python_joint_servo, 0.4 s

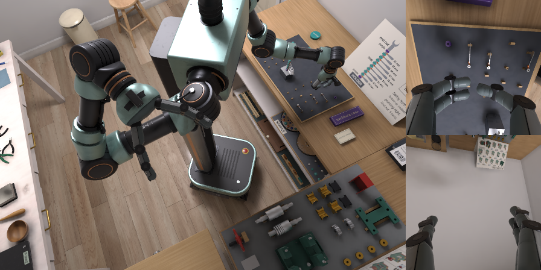R joints 103 138 133 -56 105 129, 103 -431 1647, 79 -46 -39, 52 85 5, 126, tips 0 -75 146, 12 74 147, -12 74 147. L joints 14 7 73 4 -88 39, 486 302 904, -2 4 -100, -76 -65 -1, 10, tips 0 14 130, 12 -12 130, -12 -13 130. Torso joints 937. Base. Camera 262 -595 2130, -22 37 -90, 96 26 -12
right.servo_j([1.792, 2.416, 2.323, -0.985, 1.838, 2.251])
right.gripper.move(0.126)
right.move_thumb(0.000, -0.075, 0.146)
right.move_index(0.012, 0.074, 0.147)
right.move_middle(-0.012, 0.074, 0.147)
left.servo_j([0.247, 0.124, 1.266, 0.077, -1.531, 0.674])
left.gripper.move(0.010)
left.move_thumb(0.000, 0.014, 0.130)
left.move_index(0.012, -0.012, 0.130)
left.move_middle(-0.012, -0.013, 0.130)
torso.move(0.937)
base.move(0.000, 0.000, 0.000)

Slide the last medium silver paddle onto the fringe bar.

right.servo_j([1.792, 2.419, 2.322, -0.984, 1.837, 2.250])
left.servo_j([0.381, 0.070, 0.930, 0.003, -1.310, 0.540])
left.move_thumb(0.000, 0.014, 0.129)
left.move_index(0.012, -0.014, 0.130)
left.move_middle(-0.012, -0.014, 0.130)
